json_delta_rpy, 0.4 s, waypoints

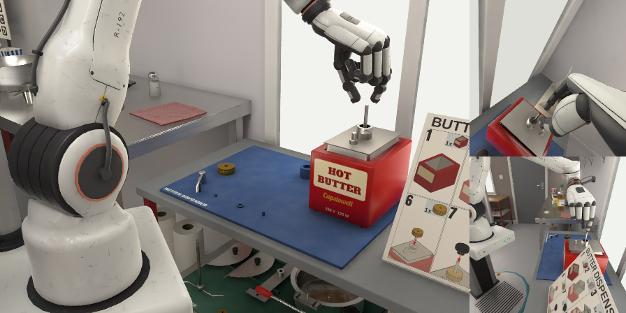R 668 216 278, 16 -2 -99, 63 -76 12, 7, tips 22 46 177, 22 88 179, 9 61 105, -14 57 94, -31 56 84. Base. Camera 69 -598 552, 32 86 -39, 93 -35 -3

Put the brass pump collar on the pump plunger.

{"arm": {"position": {"x": -12.3, "y": -4.9, "z": 11.4}, "rotation": {"roll": -0.1, "pitch": 0.2, "yaw": 0.0}, "thumb": {"thumb_x": 0.3, "thumb_y": -0.3, "thumb_z": 0.0}, "index": {"index_x": -0.3, "index_y": -0.1, "index_z": 0.0}, "middle": {"middle_x": -0.3, "middle_y": 0.1, "middle_z": 0.3}, "ring": {"ring_x": -0.1, "ring_y": 0.4, "ring_z": -0.4}, "little": {"little_x": 0.2, "little_y": 0.2, "little_z": 0.1}}, "base": {"forward": 0.1, "left": -0.1, "turn_left": 0.0}}
